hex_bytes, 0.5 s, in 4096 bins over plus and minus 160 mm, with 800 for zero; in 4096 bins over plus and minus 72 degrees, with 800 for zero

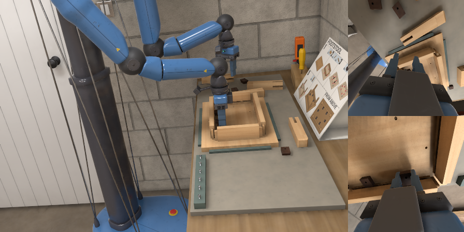R 102 680 1278, 0 100 -1, -7 -1 -100, 27. L 170 586 1555, 0 100 0, 76 0 -65, 40. Base. Camera 753, -6 44 89, 99 13 0

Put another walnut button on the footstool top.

8027F986C800800800FF4800800800800800800932800800800
